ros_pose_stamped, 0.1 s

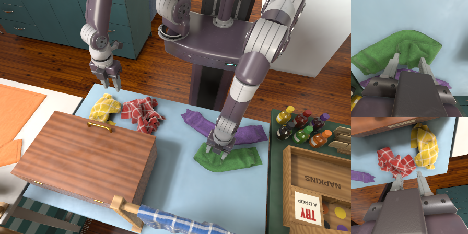R 343 -358 1024, 0 0 -100, -1 -100 0, 39. L 422 96 841, 2 1 -100, -18 -98 -1, 55. Base. Camera 816 18 1657, -53 -13 -84, -26 96 1
right_pose: {position: {x: 0.3429, y: -0.3580, z: 1.0235}, orientation: {x: 1.000, y: -0.007, z: -0.001, w: 0.001}}
right_gripper: {position: 0.0393}
left_pose: {position: {x: 0.4219, y: 0.0958, z: 0.8413}, orientation: {x: -0.996, y: 0.088, z: -0.007, w: 0.004}}
left_gripper: {position: 0.0552}
base: {forward: 0.0000, left: 0.0000, turn_left: 0.000}

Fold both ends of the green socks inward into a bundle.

right_pose: {position: {x: 0.3429, y: -0.3576, z: 1.0236}, orientation: {x: 1.000, y: -0.007, z: -0.001, w: 0.000}}
left_pose: {position: {x: 0.4213, y: 0.0938, z: 0.8310}, orientation: {x: -0.996, y: 0.089, z: -0.006, w: 0.001}}
